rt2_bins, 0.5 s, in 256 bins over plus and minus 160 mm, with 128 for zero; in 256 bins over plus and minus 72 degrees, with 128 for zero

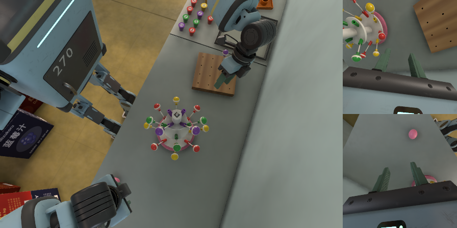R 409 -344 1008, -1 0 -100, -82 57 0, 50. L 581 140 998, -15 -30 -94, 53 78 -33, 44. Base. Camera 532 -232 1609, -13 29 -95, 93 37 -1

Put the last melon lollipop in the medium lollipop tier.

0 128 128 128 128 128 128 138 138 215 105 142 120 121 159 128 128 128
